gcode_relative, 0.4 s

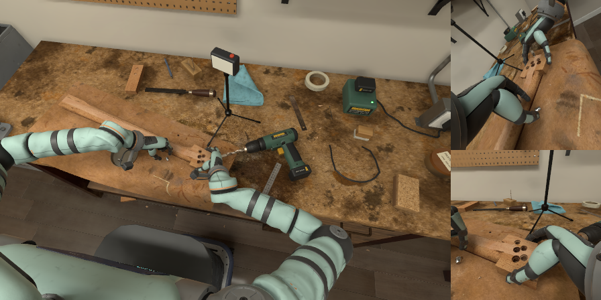R 423 -40 26, 17 69 -71, 97 -23 0, 67, tips 12 -2 104, 17 79 106, 3 78 106. L 408 90 42, -5 -6 -100, -66 75 -1, 15, tips 13 -19 105, 13 -56 106, 5 -36 63. Base. Camera 119 -211 750, 44 12 -89, 20 -98 -4

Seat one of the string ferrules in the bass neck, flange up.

T1 G91 G1 X0.0 Y0.0 Z0.0 A0.0 B0.0 C0.0 S52.6
T2 G91 G1 X0.4 Y-0.1 Z-3.3 A-1.5 B1.2 C0.4 S4.5
T2 M100 (thumb) -0.1 -3.4 -0.8
T2 M100 (index) 0.3 4.7 -0.8
T2 M100 (middle) 0.1 -0.7 -0.6
